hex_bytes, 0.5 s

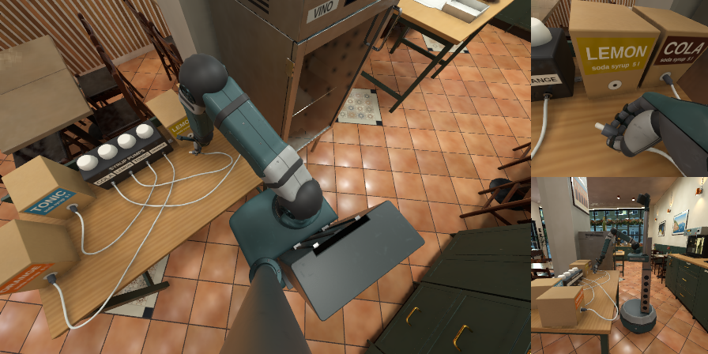R -350 785 475, -42 85 -31, -3 33 94, 12, tips 15 33 124, 23 61 125, 6 59 125. Base. Camera 1644, 0 92 39, 100 0 0

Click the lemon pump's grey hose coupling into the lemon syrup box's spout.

79F89F7A08A199BDF2FFF800800800800800800800800800800800800
